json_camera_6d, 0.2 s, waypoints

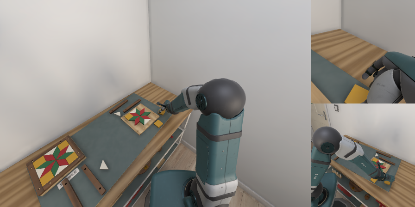R 45 41 828, -47 46 75, 41 -64 65, 41, tips 15 8 124, 15 85 125, 7 43 74. Base. Camera 680, 0 -71 -71
{"arm": {"position": [0.045, 0.041, 0.828], "rotation": [-0.780, -0.616, -0.112, 0.409, -0.636, 0.655], "gripper": 0.041, "thumb": [0.015, 0.008, 0.124], "index": [0.015, 0.085, 0.125], "middle": [0.007, 0.043, 0.074]}, "base": [0.000, 0.000, 0.000]}

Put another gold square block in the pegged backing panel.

{"arm": {"position": [0.064, 0.058, 0.843], "rotation": [-0.720, -0.682, -0.127, 0.480, -0.622, 0.619], "gripper": 0.041, "thumb": [0.014, 0.008, 0.124], "index": [0.015, 0.085, 0.125], "middle": [0.007, 0.043, 0.073]}, "base": [0.000, 0.000, 0.000]}
